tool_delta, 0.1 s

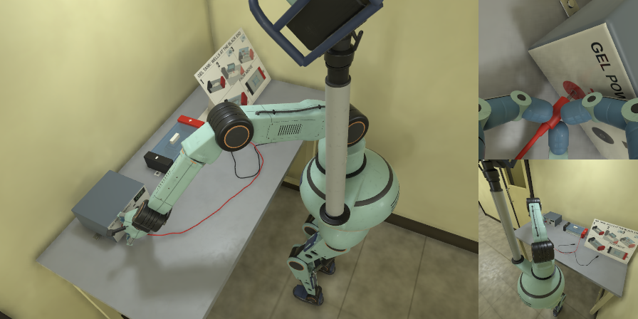R -471 1038 661, -56 76 34, 11 -34 93, 10, tips 0 -14 132, 10 6 132, -12 7 132. Base. Camera 1078, -7 74 67, 100 9 0

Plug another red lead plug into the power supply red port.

R501501501498504500490t500510493i496498498m510489490 B500500500
